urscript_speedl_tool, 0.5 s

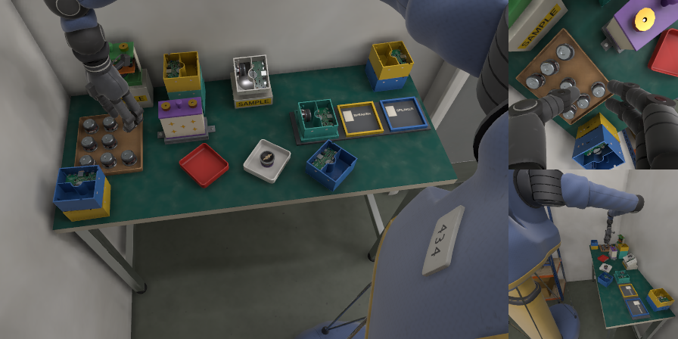R -364 835 678, 0 100 -2, 81 -1 -58, 40, tips 0 -32 177, 15 30 178, -15 30 178. Base. Camera 980, -1 85 52, 100 1 0

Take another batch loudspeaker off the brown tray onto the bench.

speedl(in_tool([-0.063, -0.123, 0.120, 0.00, 0.04, -0.02]), a=5)
rq_move(188)
set_thumb([0.000, 0.000, 0.000])
set_index([0.000, 0.000, 0.000])
set_middle([0.000, 0.000, 0.000])
set_base([0.000, 0.000, 0.000])
